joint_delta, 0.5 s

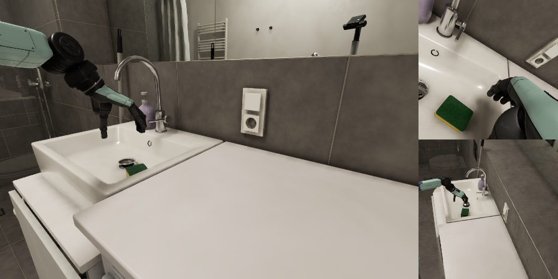R joints 91 -46 107 82 20 53 41, 499 366 999, 1 0 -100, 96 -26 1, 86, tips 15 -4 125, 21 97 125, 4 97 125, -13 98 122, -28 98 106. Camera 187 -201 1171, 75 58 -32, 61 -79 0

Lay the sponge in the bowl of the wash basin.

R498502498500498504500500t500500500m500500500r501501500l500500500
